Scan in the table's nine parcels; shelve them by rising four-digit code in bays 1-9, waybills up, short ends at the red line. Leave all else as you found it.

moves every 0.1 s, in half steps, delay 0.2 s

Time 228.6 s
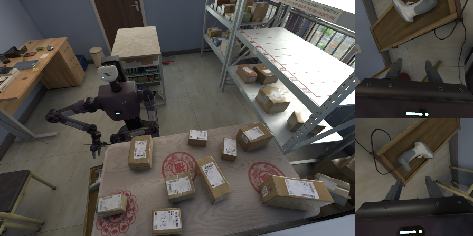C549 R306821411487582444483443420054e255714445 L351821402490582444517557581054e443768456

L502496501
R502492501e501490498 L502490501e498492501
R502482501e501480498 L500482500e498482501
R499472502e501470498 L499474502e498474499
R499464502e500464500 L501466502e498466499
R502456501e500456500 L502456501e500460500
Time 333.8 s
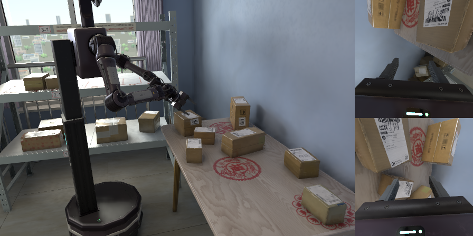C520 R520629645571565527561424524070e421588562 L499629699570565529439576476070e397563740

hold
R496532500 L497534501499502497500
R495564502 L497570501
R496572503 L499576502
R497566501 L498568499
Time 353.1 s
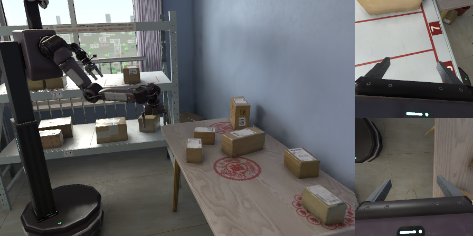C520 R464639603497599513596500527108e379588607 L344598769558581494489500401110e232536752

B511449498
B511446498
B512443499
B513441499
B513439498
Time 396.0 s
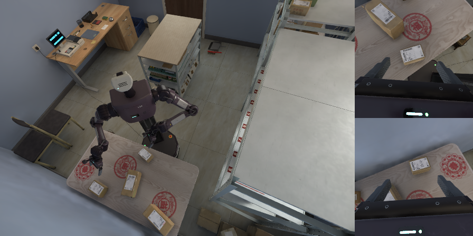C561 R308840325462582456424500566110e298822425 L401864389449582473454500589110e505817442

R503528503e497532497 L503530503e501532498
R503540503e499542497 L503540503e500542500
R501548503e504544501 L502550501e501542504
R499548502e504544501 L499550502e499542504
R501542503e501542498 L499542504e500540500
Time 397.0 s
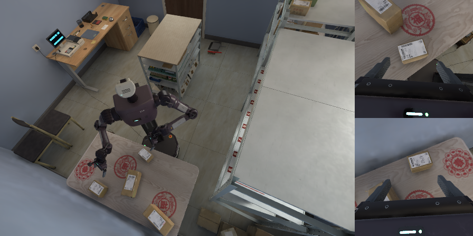C561 R308859325462582456425500566110e298839426 L401883389449582473454500589110e505834443

R501536503e499540497 L501538503e501540498
R499532504e497540497 L501534503e499540496
R499524504e496534494 L501524503e500538494
R501510503 L499510502e499520496
hold
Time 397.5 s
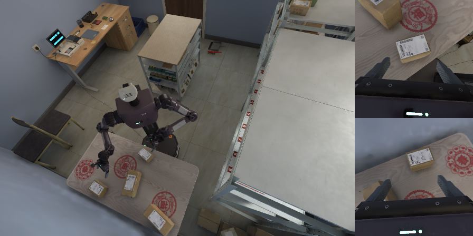C561 R308870325462582456424500566110e298851425 L401894390449582473454500589110e505845442

hold
hold
hold
hold
Re516512508
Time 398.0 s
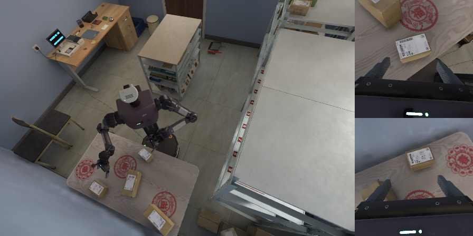C561 R308871325462581456424500566110e297853425 L401895389449582473454500589110e505848442

Re532522517
Re538524519
Re538522517
Re538522513
Re539520511
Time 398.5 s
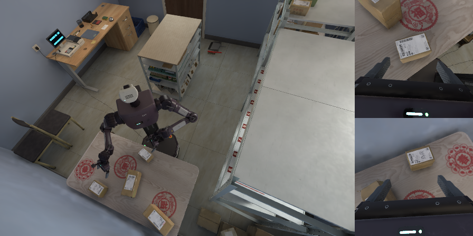C561 R308871325462582456425500566110e303856428 L401895389449582473454500589110e505848442

Re540520507
Re539518505
Re540518501
Re539518498
Re534516495
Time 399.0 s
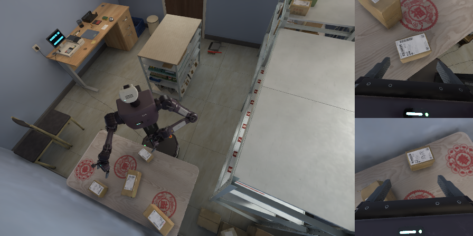C561 R308871325462582456425500566110e313862431 L401895389449582473454500589110e505848442

hold
hold
hold
R491514490501514498500 L495504496500514500500
R480528478501530498500 L493510489500526500500
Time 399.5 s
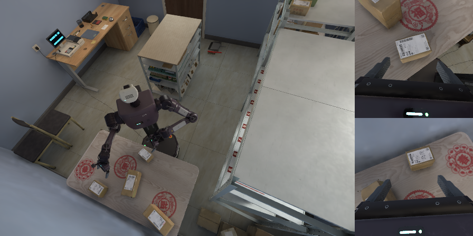C561 R308871325462581456425500566110e320865431 L401895389449582473454500589110e505848442

R474534472501536498500 L491510484500530500500
R475534473501534498500 L489510483500532500500
R476532477501534498500 L490510486500532500500
R477530480499534497500 L493510489500530500500
R480530478499534497500 L493510489500530500500
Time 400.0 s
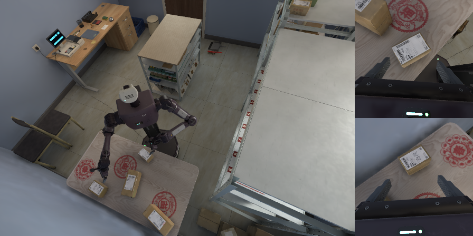C561 R302879318453582469446501584110e308861421 L398898386444582487477500597110e503849434

R478530478501536498500 L494510487498530499500
R479530476500536500500 L492510487498532499500
R481532476501534498500 L492510487500532500500
R481530476501534498500 L494510487500530500500
R481530476501534498500 L494510487500530500500
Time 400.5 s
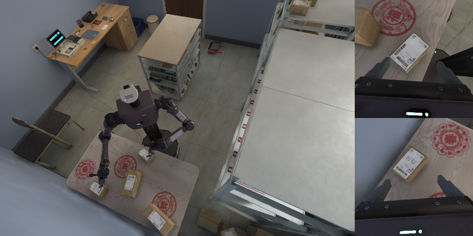C561 R296888312446583487477501597110e303858407 L396901382442582504507501600110e497848422

R481530476499534497500 L494510487501530498500e477478444
R482530477499534497500 L496510488501530498500e479466438
R482530477501534498500 L496510486500530500500e478464440
R482530477500534500500 L496510488500530500500e474464440
R482530477498534499500 L494508485498530499500e469462443
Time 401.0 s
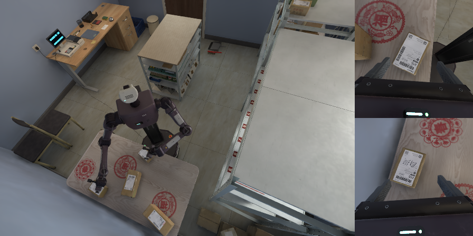C561 R290898304447584506511501599110e307857393 L394904377447582521536500593110e491844408

R481530476499534497500 L494508485498532499500e462460443
R482530477499534497500 L496510488500532500500e457458445
R486528480501530498500 L498510489500528500500e457460452
R493516489500518500500 L499504491500516500500
hold
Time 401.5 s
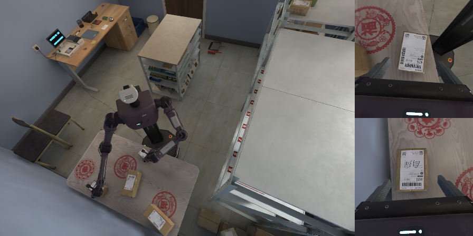C561 R284907297453585523543500590110e313853377 L392908373455582536562500579110e482833392

R501494504498500499500
hold
hold
hold
hold
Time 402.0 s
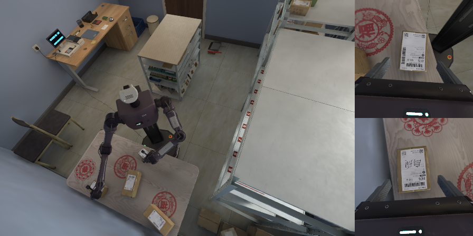C561 R284908296454585525548500588110e315851372 L392908372457582537565500576110e479830389

R504498501
hold
hold
hold
R486522510 L489526515498502499500
R471546518 L475552525
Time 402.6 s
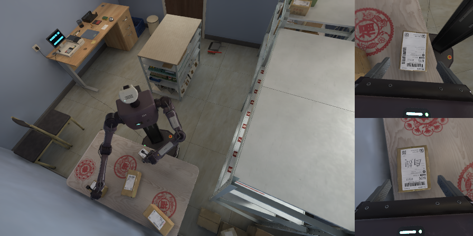C561 R284909296454585525548500588110e316851372 L392908372457582537565500576110e479830389

R468554521 L471556528
R470550519499502502500 L475548525
R475546519 L479546525
R478542516 L480544523
R478542516 L478544522
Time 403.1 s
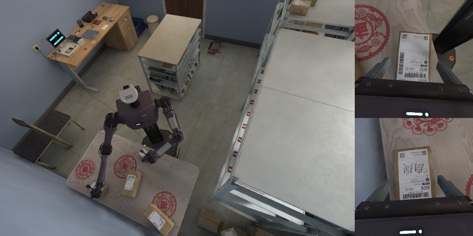C561 R277920299454585526549500587110e316851372 L386919377458582537566500575110e473836390

R480540516 L478540522
R487524513 L487524513
hold
L503498503
R503496503498498499460 L503498503499500502460
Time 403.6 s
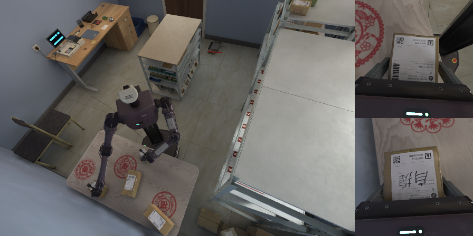C561 R271931302454585526549500587110e318850370 L381930382458582538566500575110e467842392

R503496505498500499460 L501498503499500502460
R501496504500500500460 L501498503500500500460
L501498503500500500460
R501498503500500500490 L501498503500500500460
R501498503500500500490 L501498503500500500490
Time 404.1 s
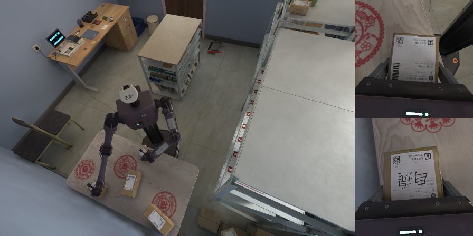C561 R271931302454585525549500587102e317850370 L381930382457582537566500575092e468842393

R501496503500500500490 L501500503500500500490
L499500502500500500490
L499498502500500500490
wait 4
R501474503500494500500 L502482501500494500500
R501452503500488500500 L500466500500484500500
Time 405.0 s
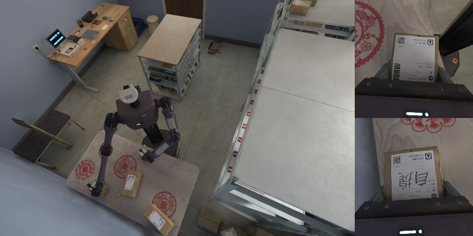C561 R271931302454585525548500587102e318850370 L381930382457582537566500575084e467842393

R499446502500482500500 L500468500498474499500
R501450503500478500500 L499478502500468500500
R501452503500474500500 L500484500500464500500
R500456500500474500500 L499486496500462500500
R501458498499474502500 L499486496499464502500
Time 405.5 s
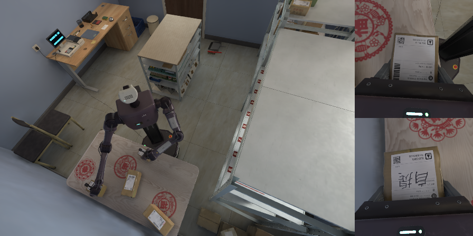C561 R271921302451585519536500593102e313854379 L380924382451582529551500586084e475843396

R503458499499474502500 L502486494499464502500
R506458502500472500500 L506484494500464500500
R511458504500472500500 L515482494500464500500e531504527
R521462505500472500500 L524480491499462502500e538498530
R529466508500470500500 L534478488499462502500e539498534
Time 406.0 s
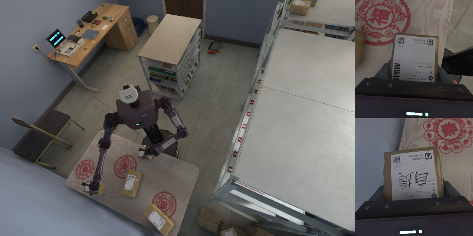C561 R271910301448585505510500599102e308856389 L381921380444583510518500598084e484847406

R540468512500468500500 L548474483500464500500
R551470513500468500500 L563472477500464500500
R564474517500466500500 L577468471500464500500
R575478521500464500500 L591466470500464500500
R579480523500464500500 L598464468498464499500
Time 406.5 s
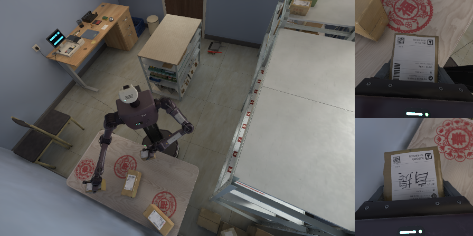C561 R280902303449585490481500598102e307859400 L392915375444582489482500598084e497845416

R581480523500464500500 L600464466498464499500
R583482524500464500500 L600464466500464500500
R583482524502464501500 L600464466500464500500
R581480523500464500500 L600462466500464500500
R583480524500464500500 L600462466499464502500
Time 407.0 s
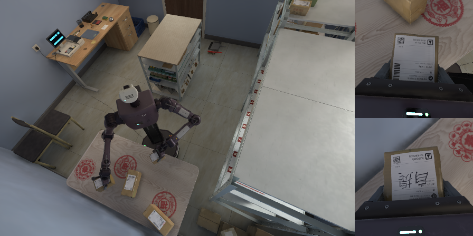C561 R300897308454585474451500587102e308861412 L416906366451583472452501588084e512836430

R583480524500464500500e514506520 L601464469498464499500e528454535
R583480524500464500500 L601464469498462499500
R583480524501464498500 L602462467500462500500
R583482524501464498500 L599464468500464500500
R583480524500464500500 L602464467500464500500
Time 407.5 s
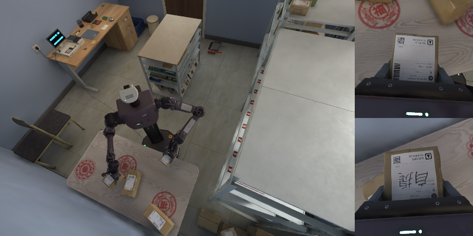C561 R325892314467585459422500562102e310862419 L446895355465582455422501563084e521824442

R582480526500464500500 L602462467500464500500
R582482526501464498500 L601462469500464500500
R582482526501464498500 L601462471498464499500
R582480526500464500500 L601462471499462497500
R582480526500464500500 L601462471501462498500
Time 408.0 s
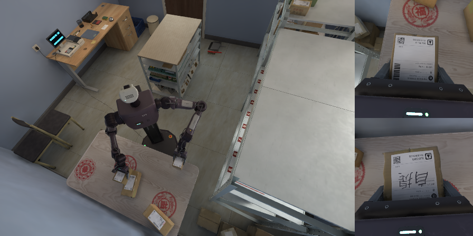C561 R348887321484585451405500531102e314863423 L475885346482582446405500532084e524816448

R582480526498462499500 L601462469500464500500
R582480526498464499500 L601464471500464500500
R583480528501464498500 L598462472500464500500e501492479
R576482526501466498500 L591464474500466500500e501492477
R545488517500480500500 L556476485499478497500
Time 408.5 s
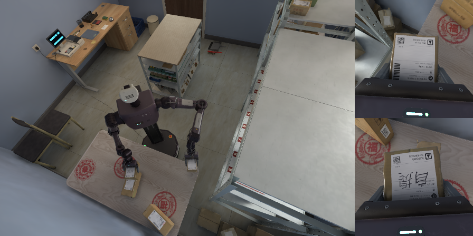C561 R372882328502585447400500496102e318866422 L503876337502582443400500497084e525812448

R512496508500494500500 L516490497
R497498503
hold
hold
hold
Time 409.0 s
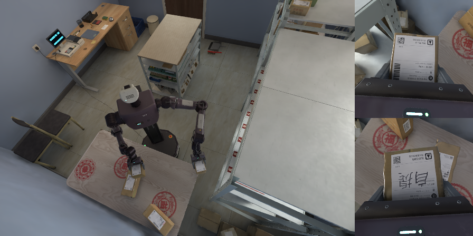C561 R383880331510585449402500480102e325868422 L517871333512582444402501480084e525811445

R497498501 L497498501
R496500501 L496498501
hold
R495498502
hold
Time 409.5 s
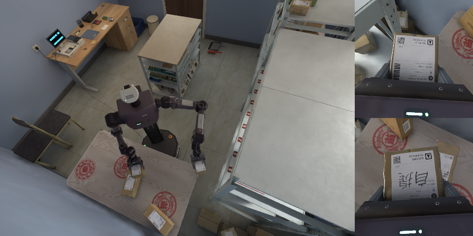C561 R383880331510585449402500480102e325868422 L517871333512582444402501481084e525811445

hold
R497494501 L497492501
R497482501e511488499 L497480501e499484496
R497466503e509470499 L497464503e499468496
R497452503e513462500 L497450503e499460496
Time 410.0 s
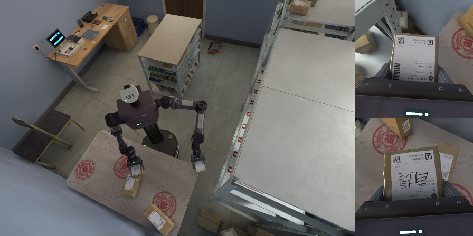C561 R382880331510585449402500480102e325868423 L516871333512582444402501481084e525811445

R497446503e519464500 L497446503e499460496
R497450501e513462498 L497450501e500460494
R497456501e503460497 L497456501e499460496
R497460501e499460496 L497458501e499462496
R497460501e501460496 L497458501e499462496
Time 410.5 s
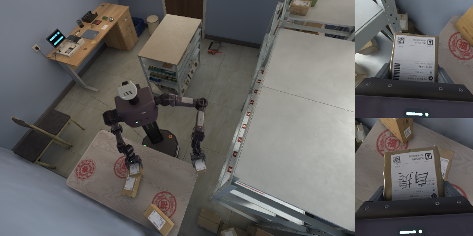C561 R382868331510585449402500480102e328858423 L516859333512582444402501481084e525801445

R497462503e499460497 L497460503e499462496
R497472503e487458495 L497470503e499466496
Re489476494 Le499482496
R497496501
hold
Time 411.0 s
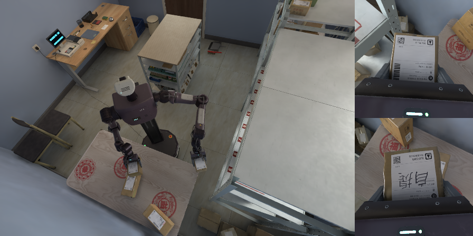C561 R382859331510585449402500481102e326846423 L517849333512582444402501481084e525790445

hold
hold
B500500501
B503502506
B508504515
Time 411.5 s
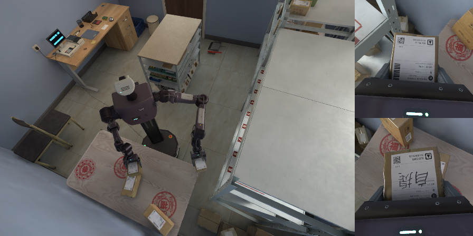C561 R383858331510585449402500480102e325846422 L517849333512582444402501481084e525789445

B513507525
B517510535
B521514544
B525516553
B528518560
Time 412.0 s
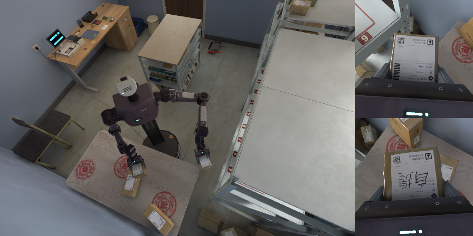C561 R395858326514585450404500473102e332846414 L528849338516582445404501474084e529789451

B531520566
B533522570
B535523575
B536523577
B537524578
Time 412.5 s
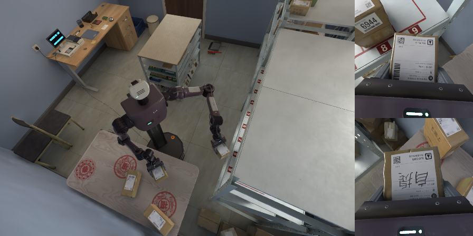C561 R434858320524585454411500454102e357846390 L562849359527582450411501454084e541789472

B537524579
B536524578
B535523574
B533521569
B530519565
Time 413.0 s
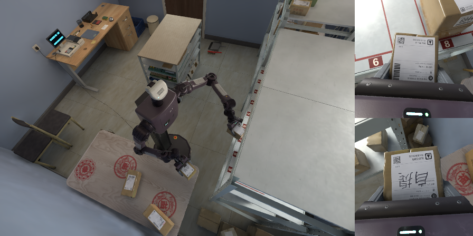C561 R496858326538585464431500428102e397846368 L605849405542582461431501428084e547789502

B527518559
B524516551
B521512543
B516509534
B511507524
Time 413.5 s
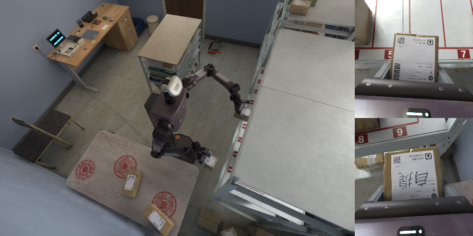C561 R538858343545585474450500413102e431846361 L624849446550582472450501413084e545789526

B507504514
hold
hold
hold
hold
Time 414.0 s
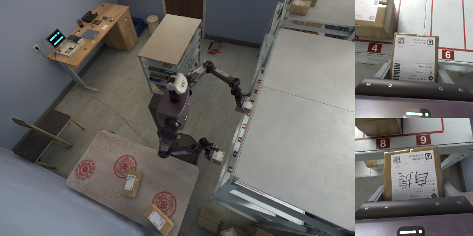C561 R551858351547585478457500410102e443846360 L629849461552582476457501410084e544789534

hold
R531494471 L516504497
R563492440 L529508493
R576492429500502500500 L537508490500502500500
R576490428 L538508488
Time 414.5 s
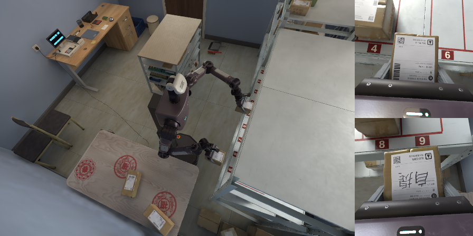C561 R553858348547585478457500410102e447847362 L630850460552582476457501410084e545790533

R572490431 L539508485
R572494437 L543508482
R575498447 L550510478
R577502452 L556514472500500500500
R578506456 L559516468
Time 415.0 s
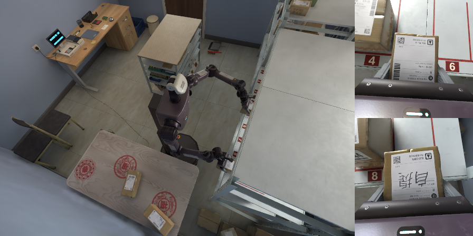C561 R575857330547586478457500410102e472848362 L642853456551582476456501410084e551794525

R578508456 L561516468
R571508460 L557514469
R561508466 L552510471
R546508475499500498500 L543508476
R536508480 L534508481
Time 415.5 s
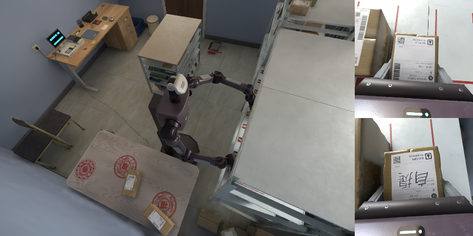C561 R598860318546586477456500410102e489841350 L660859448551583475456500410084e561797508

R517510488 L516512491
R503512495 L502512499
R496508501 L494506502
hold
hold
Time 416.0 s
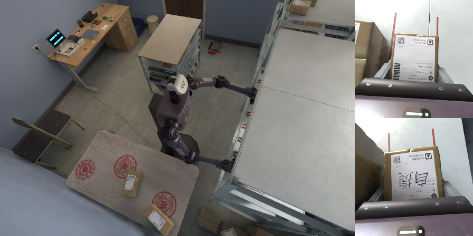C561 R607864313547585477456500410102e495837345 L668863444551582475456501410084e565797496

hold
R498504501500500500510 L496504499500500500511
hold
hold
hold
L497502499
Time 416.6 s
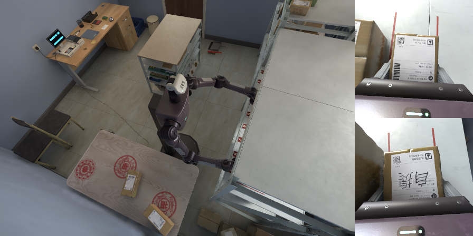C561 R606864314547585477456500410102e495836345 L668863444551582475456501410084e565797496

hold
R490496503 L489494504
R458494520 L458496520e486502542
R424492537 L426496536e467504582
R409490544 L409494544
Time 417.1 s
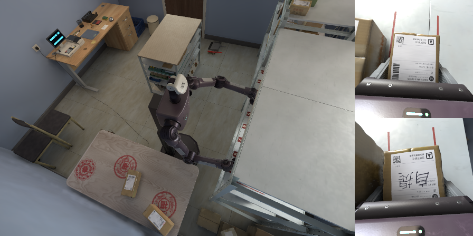C561 R606864314547585477456500410110e494837345 L668864444551582475456501410095e565797497

R407492544 L409494544
R410496546 L413500543
R417496548 L414508540500498500500
R432496557 L416526539500492500500
R447494571 L418542539500486500500
